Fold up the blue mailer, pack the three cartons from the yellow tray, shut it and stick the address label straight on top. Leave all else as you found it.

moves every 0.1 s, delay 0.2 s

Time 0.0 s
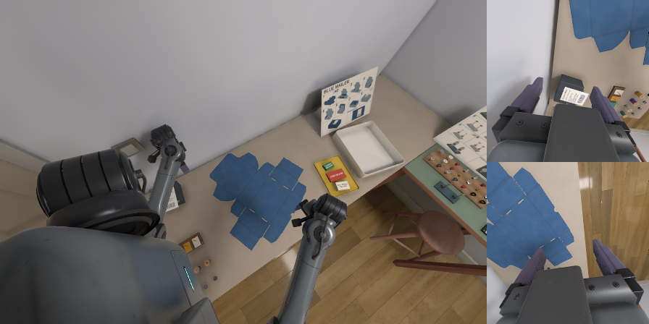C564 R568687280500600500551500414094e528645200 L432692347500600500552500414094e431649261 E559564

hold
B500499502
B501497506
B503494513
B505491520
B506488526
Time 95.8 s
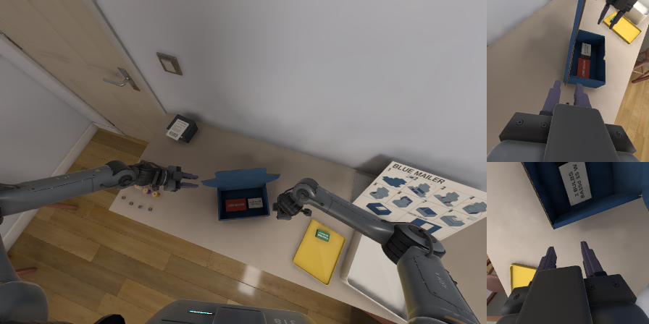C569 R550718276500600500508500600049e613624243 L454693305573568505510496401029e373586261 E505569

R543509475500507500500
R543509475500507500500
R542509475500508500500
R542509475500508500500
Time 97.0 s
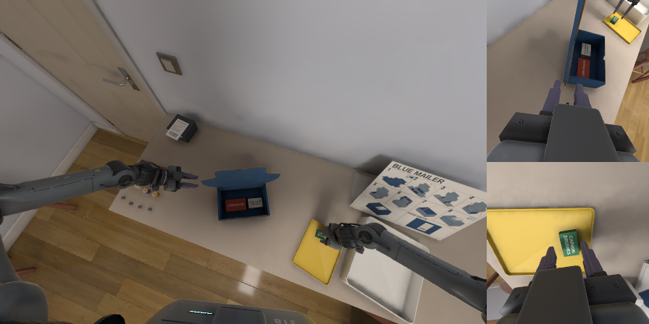C569 R603732250500600500537500593049e639606215 L454693305573568505510496401029e373586261 E505569

R500500500
R499501500
R499507500
R499514499
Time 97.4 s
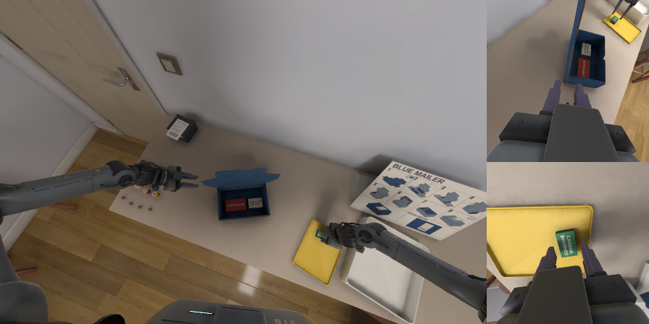C569 R603734250500600500538500593049e639606215 L454693305573568505510496401029e373586261 E505569

R500517499
R500516499
R500509500
R499503500
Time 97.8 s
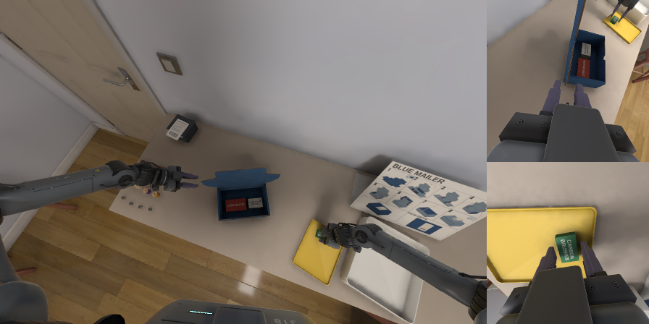C569 R603739250500600500538500593049e636610215 L454693305573568505510496401029e373586261 E505569

hold
R501500500500500500496
hold
hold
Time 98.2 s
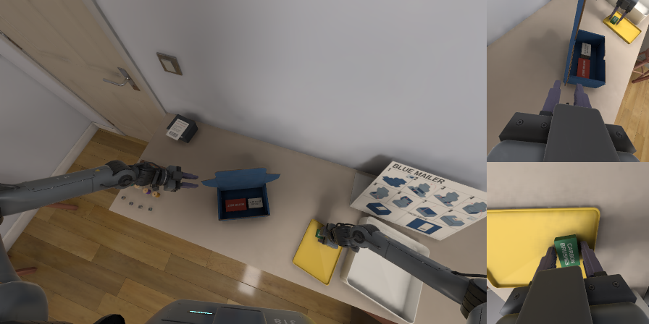C569 R603741250500600500538500593049e635611216 L454693305573568505510496401029e373586261 E505569

hold
hold
R500500500500500500496
hold
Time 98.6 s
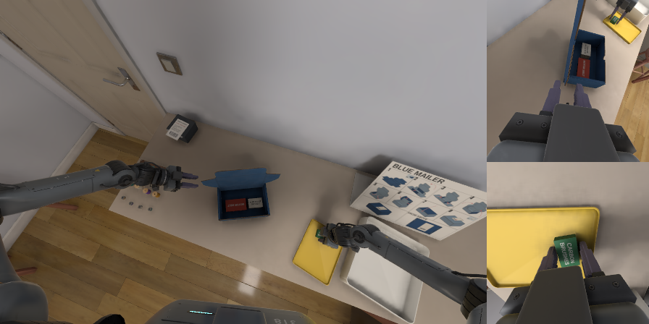C569 R603741250500600500538500593045e635611216 L454693305573568505510496401029e373586261 E505569

R500500500500500500496
hold
R500500500500500500496
hold
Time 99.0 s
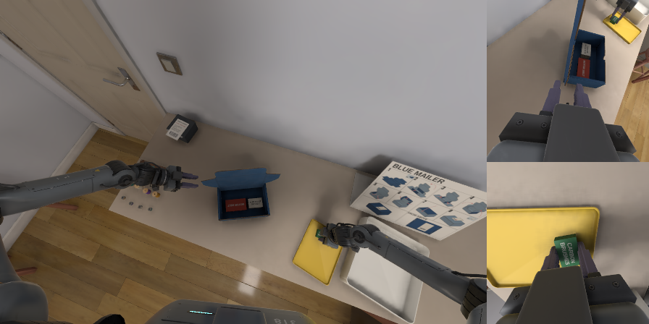C569 R603741250500600500538500593038e635611216 L454693305573568505510496401029e373586261 E505569

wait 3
R498482501
R494466502500499500500
R484467508500497500500
R470476514500494500500
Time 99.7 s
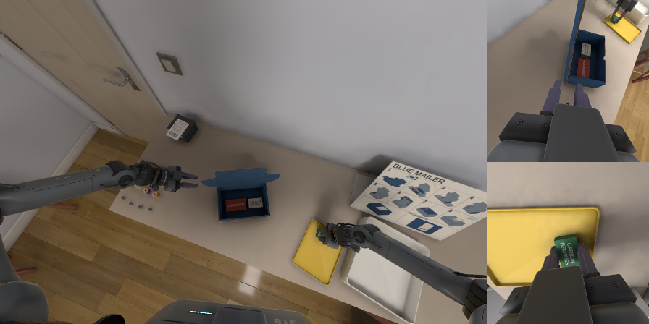C569 R603738250500600500538500593037e637609215 L454693305573568505510496401029e373586261 E505569

R459482520500492500500
R456485521499491500500
R454486521499491500500
R453487522500491500500
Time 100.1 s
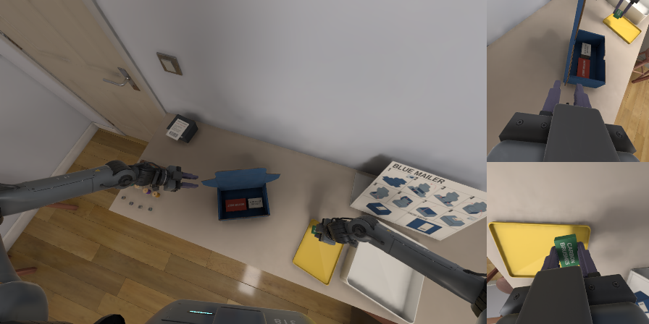C569 R591726256500600500530500595037e637608218 L454693305573568505510496401029e373586261 E505569

R454487522500491500500e477517530
R454487521500491500500e475516532
R454487521500492500500
R453489519500492500500
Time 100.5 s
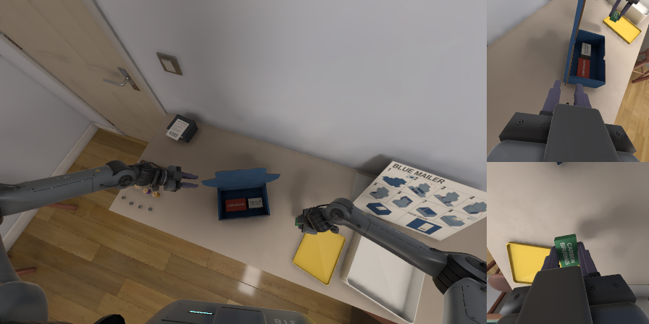C569 R571720265500600500517500599037e628616229 L454693305573568505510496401029e373586261 E505569

R452493518500493500500
R451497515500495500500
R449499513500496500500
R449500512500496500500
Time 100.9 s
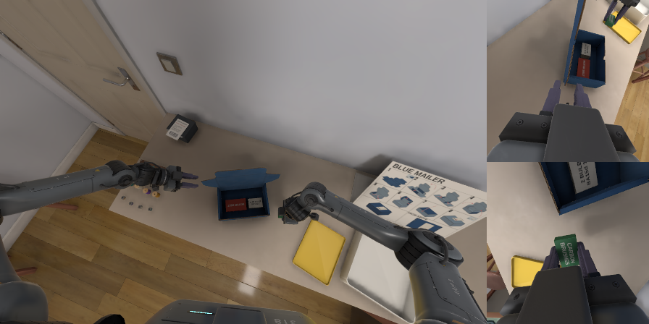C569 R550716274500600500505500600037e614623243 L454693305573568505510496401029e373586261 E505569

R449501511500496500500
R449501512500496500500
R449501512500496500500
R449501512500496500500
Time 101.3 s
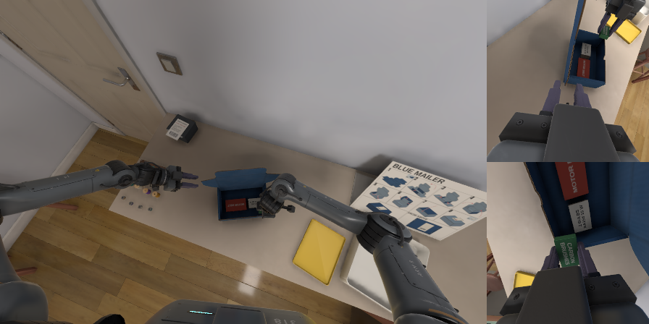C569 R528715279500600500498500600037e595629253 L454693305573568505510496401029e373586261 E505569

R451502511500497500500
R456506510500497500500
R469517507
R482528504501499501500
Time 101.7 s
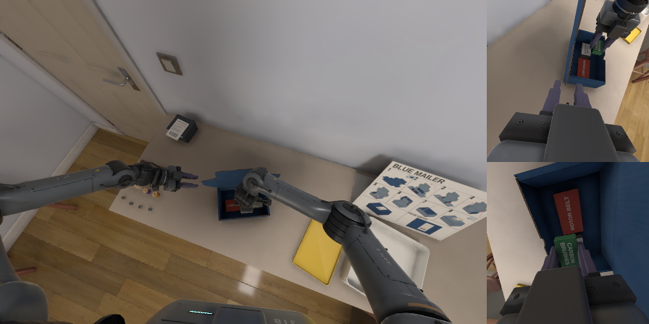C569 R506716284500600500493500600037e573630260 L454693305573568505510496401029e373586261 E505569

R494535501
R499535500
R501528500500500500500
R501519500
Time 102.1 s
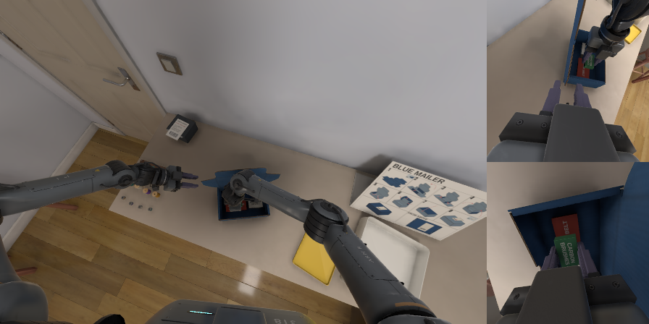C569 R496727286500600500491500600037e561631260 L454693305573568505510496401029e373586261 E505569

R500510501
R500503500
hold
hold
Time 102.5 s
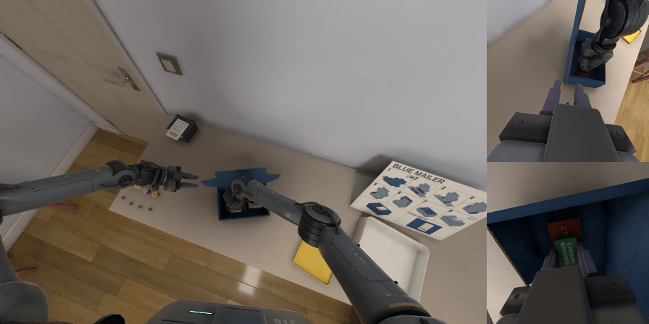C569 R496736286500600500490500600037e557632258 L454693305573568505510496401029e373586261 E505569

hold
hold
R500501500
R500504500
R500505500
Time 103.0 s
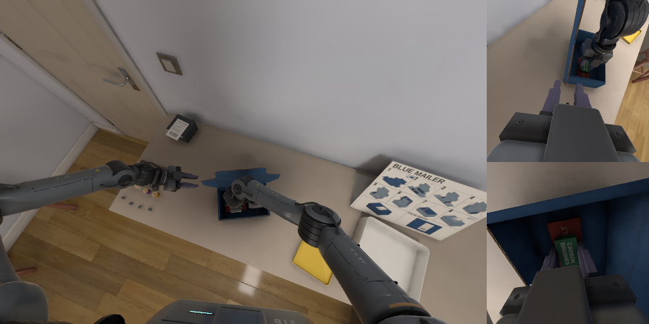C569 R496736286500600500491500600037e557632258 L454693305573568505510496401029e373586261 E505569

R500506500
R500506500
R500500500
hold
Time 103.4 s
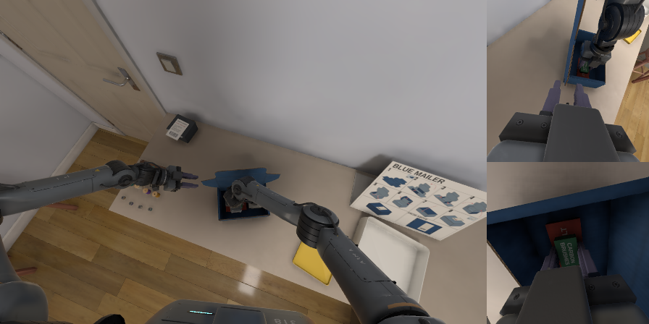C569 R496738286500600500491500600037e556632258 L454693305573568505510496401029e373586261 E505569

hold
hold
hold
hold
R500500500500500500513
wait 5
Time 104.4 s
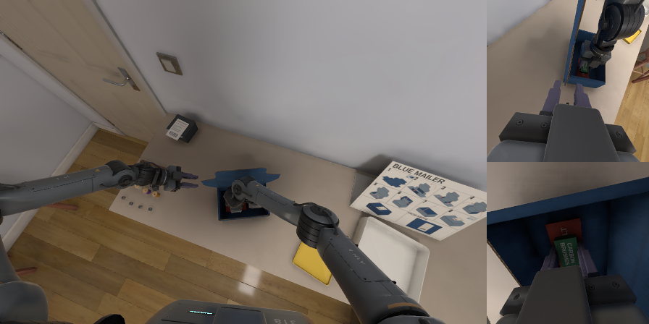C569 R496738286500600500491500600041e556632258 L454693305573568505510496401029e373586261 E505569

hold
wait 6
Re502505494
Re504509489
Re504509488
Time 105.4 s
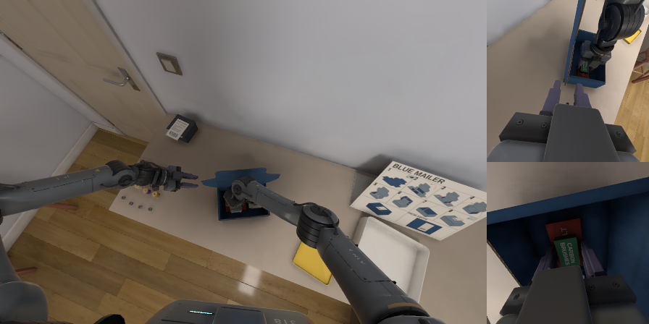C569 R496738287500600500490500600050e556632258 L454693305573568505510496401029e373586261 E505569

hold
hold
R500500500
hold
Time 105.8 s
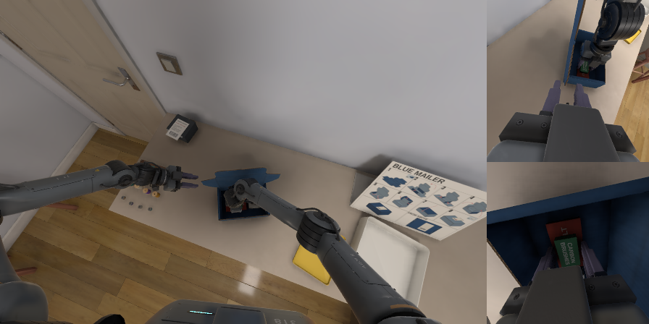C569 R496738286500600500490500600050e557635254 L454693305573568505510496401029e373586261 E505569

hold
R500478500
R501456500
R509452502500500503500 L501500501501500500500
R518459502499500505500
R532469503498500508500
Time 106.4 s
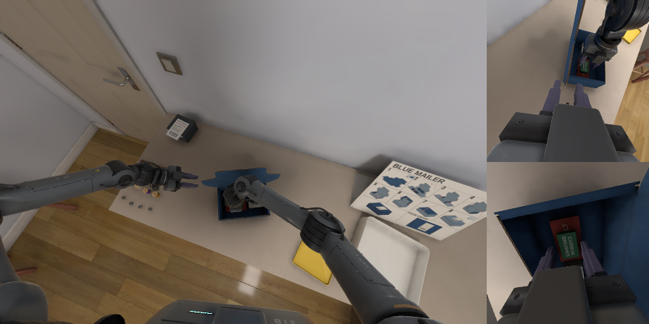C569 R496728286500600500491500600050e561635254 L454693305573568505510496401029e373586261 E505569

R541476505498500511500
R548480505498500513500
R549481505498500514500e557495477
R549482505498500514500e556487480
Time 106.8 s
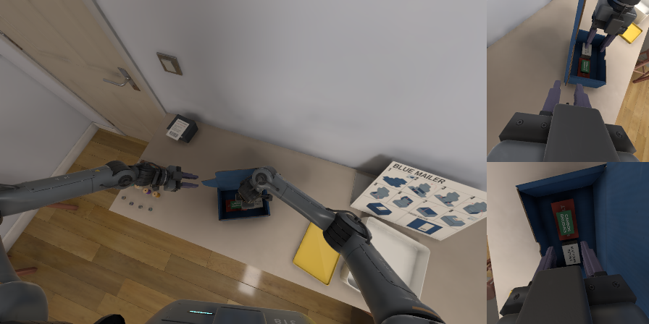C569 R509714288488599498491500600050e580635252 L454693305573568506510497401029e373586261 E505569

R548482505498500514500e554479485
R548481507498500514500e548479483
R547482506498500514500e540481481
R544483507498500514500
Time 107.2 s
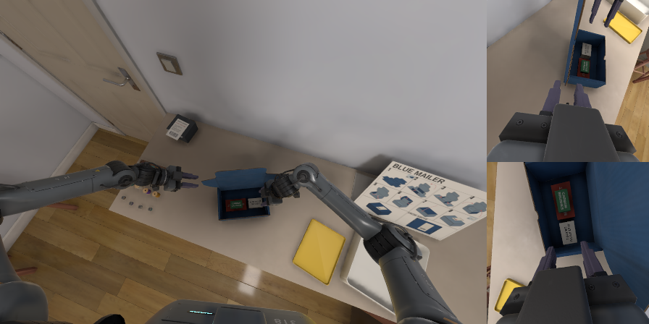C569 R530706290468595496490501600050e605630243 L454693305573568505510497401029e373586261 E505569

R540483512498500514480
R526485524498500515500
R512488536497500516500e497487525
R501490546497500517500e486483542
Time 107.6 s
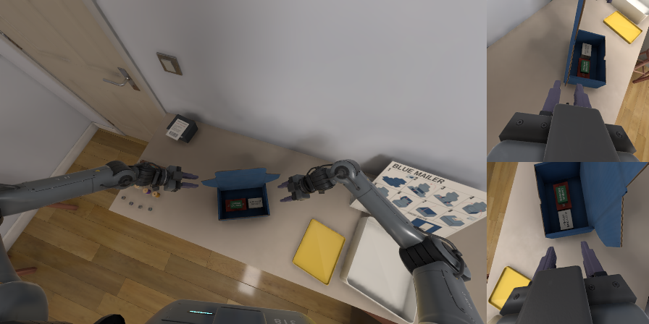C569 R549698294448585493490502599050e620622237 L454693305573568505510497401029e373586261 E505569

R498491547498501515500e478484547
R497494530499501509500e483489530
R499499510
R501501499500500500500
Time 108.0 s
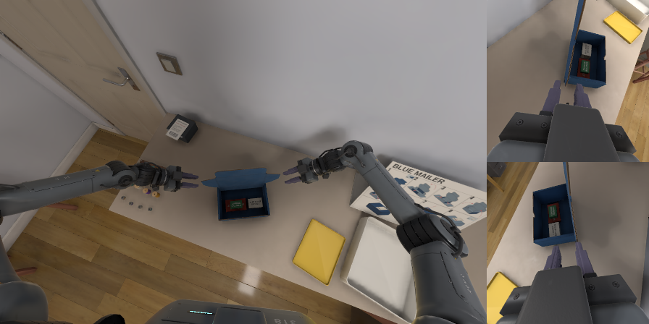C569 R552693312429570490490503599030e614615252 L454693305573568506510497401029e373586261 E505569

hold
hold
hold
hold
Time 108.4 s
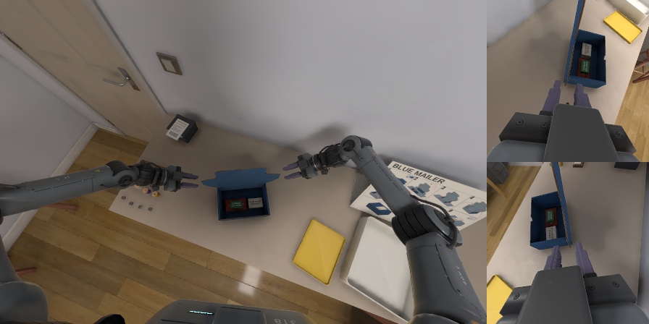C569 R552693314427568490490503599030e613614255 L454693305573568505510497401029e373586261 E505569

hold
L500499500
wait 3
R492508499 L508507501
R483515498 L516515501
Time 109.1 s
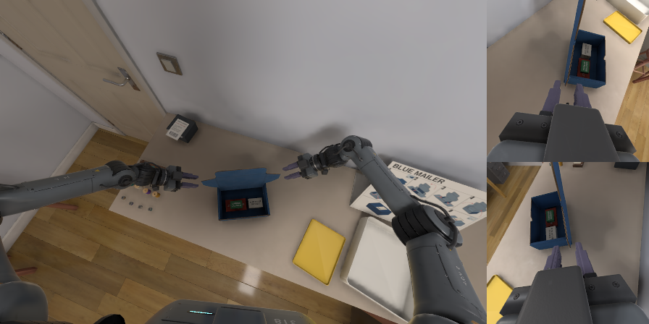C569 R552693314427568490490503599030e613614255 L454692305573568505510497401029e373586261 E505569

R481518497 L519517501
R483516498 L517516501
R484515499 L516515501
R486513498 L514513501
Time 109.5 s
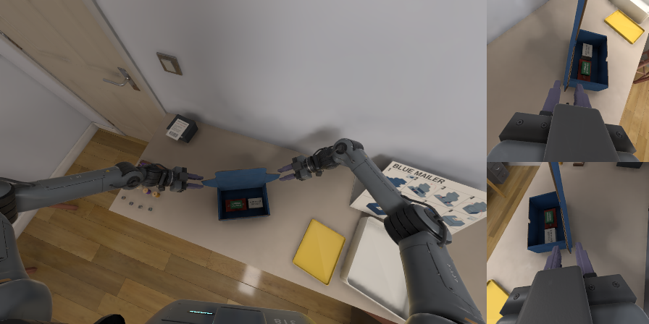C569 R546698314427568490490503599030e609617256 L460697305573568505510497401029e377590265 E505569

R492508499 L508508501
L503503500
R500500500
R500500500500500500470 L500500500500500500471
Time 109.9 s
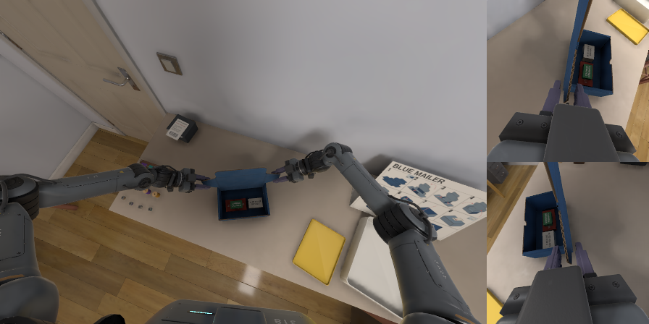C569 R540703313427568490490503599030e605620257 L465703306573568505510497401029e381595268 E505569

L500500500
hold
hold
hold
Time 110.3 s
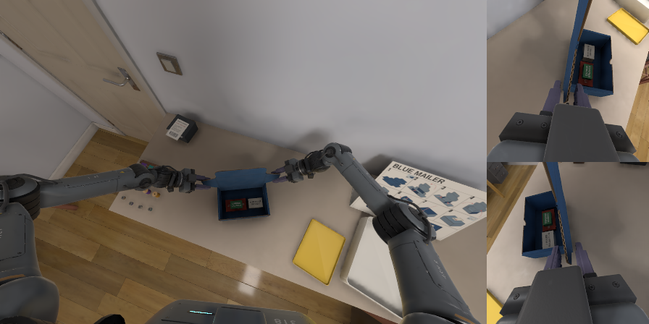C569 R540703313427568490490503599030e605620257 L465703306573568505510497401021e381595268 E505569

hold
hold
hold
R500500499500501500500 L500500499500499500500
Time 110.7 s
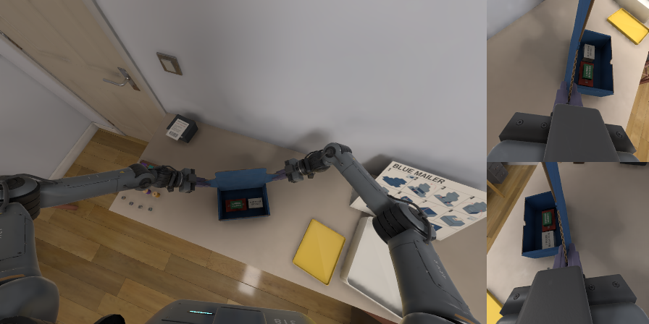C569 R540703313427568490490503599006e605620257 L465703306573568505510497401007e381595268 E505569

R500501496501508500500 L501500496501493500500
R500501492503515500500 L501500493503486500500
R500501489504517501500 L502500490504482500500
R499501490503518501500 L503501491503482500500e491506484
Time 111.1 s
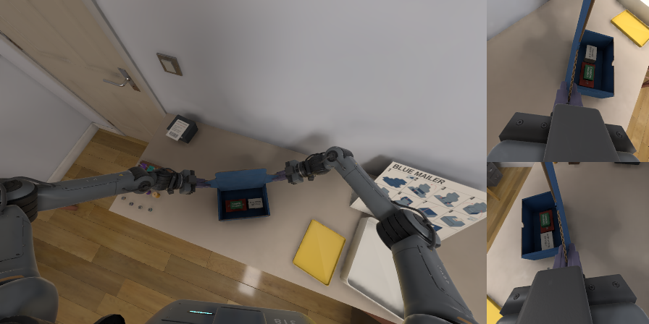C568 R540703312427568497498502600006e607621253 L465703305572569512518498402007e380595266 E505569

R498501491503518502500 L503501492503482499500e495508488
R498501492504518502500 L504501492504482499500
R497502491504518502500 L505501492504482499500
R497502492504518503500 L505501492504482499500
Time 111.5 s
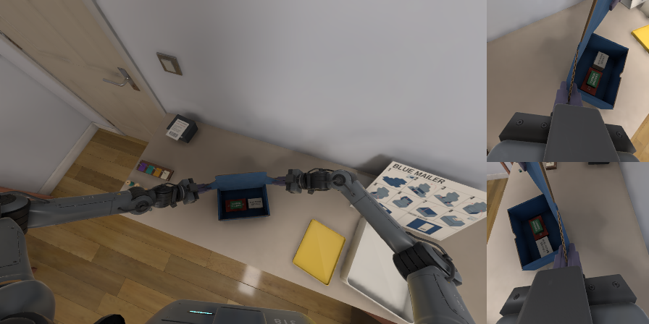C569 R540703308429568520524496597006e617626233 L466703301565567534543504410007e376597259 E505569

R496502492504518503500 L506501493504482498500
R496502492504518503500 L506502493504483498500
R495503492504518503500 L506502493505483498500
R495503492505517504500 L506502493505483498500
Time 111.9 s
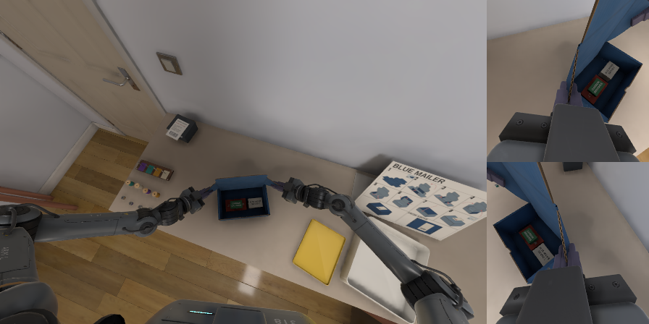C569 R539704305436564543550492586006e619630217 L468703298554564555566508425007e376604254 E505569

R495503491505517504500 L507502493505483497500
R495503492505517504500 L507503494505482497500e524533492
R494503493505517504500 L507503494506483497500
R494503494505517505500 L507503494506483497500
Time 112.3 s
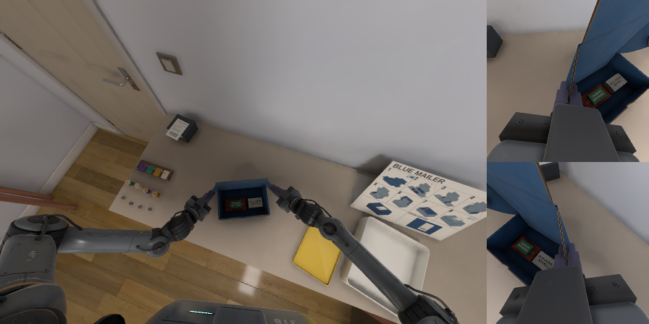C569 R538705301448558562571490569006e616634202 L470704295539558572584511446007e382616249 E505569

R493504493505517505500 L507504494506483496500
R494504493506517505500 L508504495506484496500
R494504494506516506500 L508503496507484496500e534531472
R493504494506516506500 L508504495507484496500e535529466
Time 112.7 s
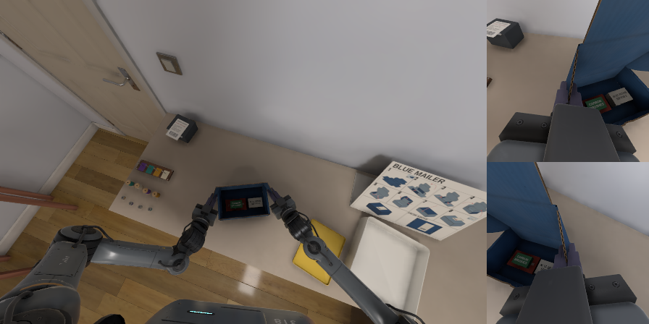C569 R536706298463550578587490548006e606639190 L473706292521550584595510471007e394631244 E505569

R493505494506516506500 L508504495507484495500e537526464
R493505494506516506500 L508504496508484495500e538523458
R494505495508515507500 L508504496509485495500e540520453
R494507494509513506500 L506506495510487495500e543515455
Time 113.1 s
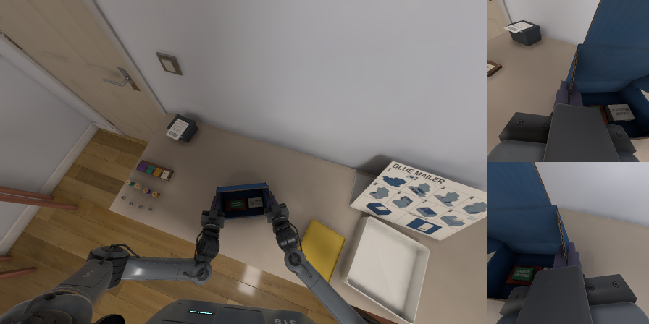C569 R534708296480540589597495524006e591644182 L475707290502540592600505496007e409643230 E505569

R495509494512510506500 L504508495513490497500e546510461
R496510493515507505500 L503509494516493498500e550506468
R498511493516504503500 L502510493517496500500e555502475
R500512494516502502500 L502511493516499501500e560498484
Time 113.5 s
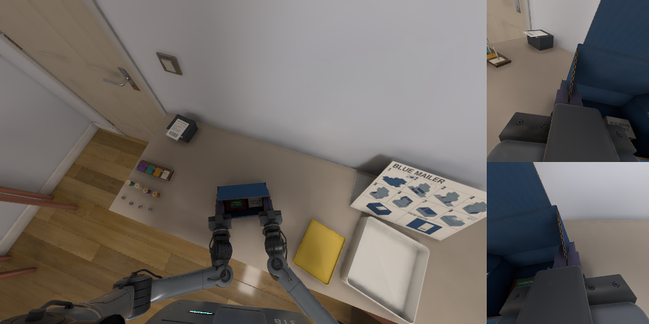C569 R532711293493524597600503506006e576647179 L478710288487524596599498514007e428650212 E505569

R500508496510500501500 L502508494510500502500e543497493
hold
L500500499
R498500500 L500500501500500500500
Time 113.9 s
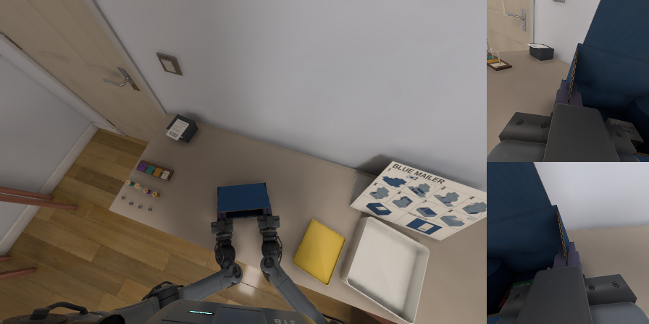C569 R532714291495505600600505505006e565649183 L478714286485505599599496515006e450650204 E505569

hold
hold
R499500500500500500520 L500499500
hold
hold
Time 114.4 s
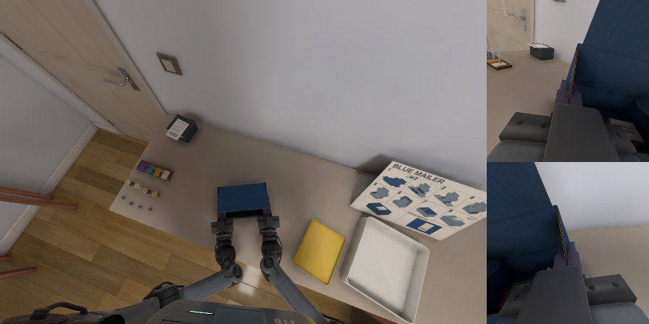C569 R532714291495506600600505505006e565649183 L478714286485506599599496515006e450650204 E505569

hold
hold
L500500500
hold
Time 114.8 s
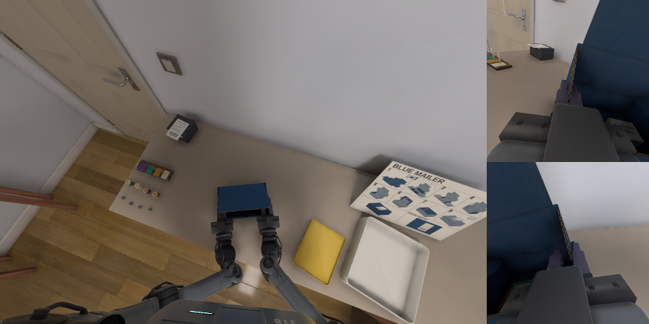C569 R532715291495506600600505505026e565649183 L478714286485506599599496515006e450650204 E505569

R501500497
R502499491
R503499477500498499500
R505498465500497497500
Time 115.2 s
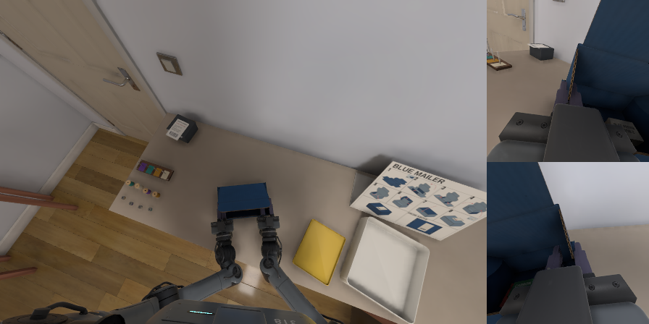C569 R532714290495506600600505505026e565649183 L478714286485506599599496515006e450650204 E505569

R508495467498496494500
R509491479496496491500
R511489493494495488500
R510487502492494486500
